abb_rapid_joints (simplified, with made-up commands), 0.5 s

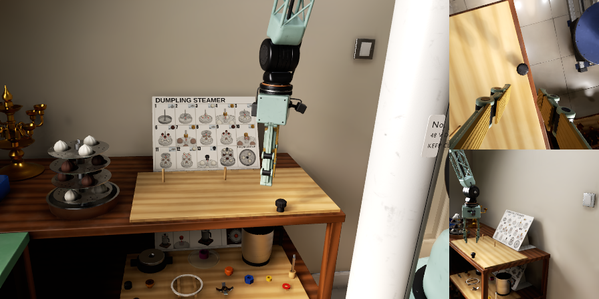R joints -8 38 117 2 24 -61, 697 100 134, 0 2 -100, -92 39 0, 58. Torso joints 155. Camera -272 401 546, 93 -16 -32, -16 -99 3
MoveAbsJ [-8.1,38.5,117.5,2.1,23.8,-61.0], v10, fine, tool0;
g_MoveTo 58.1;
Set_torso [155.0];

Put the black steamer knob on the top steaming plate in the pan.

MoveAbsJ [-4.9,41.1,119.3,-0.6,19.5,-69.4], v150, fine, tool0;
